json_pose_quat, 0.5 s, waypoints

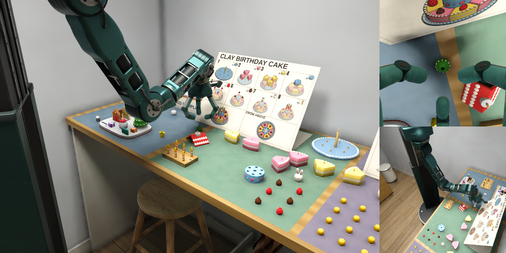R 457 267 51, 0 0 -100, -24 -97 0, 43, tips 0 -30 137, 26 15 137, -26 15 137. Base. Camera 101 -760 498, 27 87 -41, 96 -29 0
{"arm": {"position": [0.457, 0.267, 0.051], "rotation": [0.002, 0.993, -0.122, 0.001], "gripper": 0.043, "thumb": [0.000, -0.030, 0.137], "index": [0.026, 0.015, 0.137], "middle": [-0.026, 0.015, 0.137]}, "base": [0.000, 0.000, 0.000]}

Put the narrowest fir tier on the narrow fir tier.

{"arm": {"position": [0.457, 0.267, -0.003], "rotation": [0.002, 0.993, -0.121, 0.001], "gripper": 0.035, "thumb": [0.000, -0.026, 0.137], "index": [0.022, 0.012, 0.136], "middle": [-0.022, 0.012, 0.136]}}
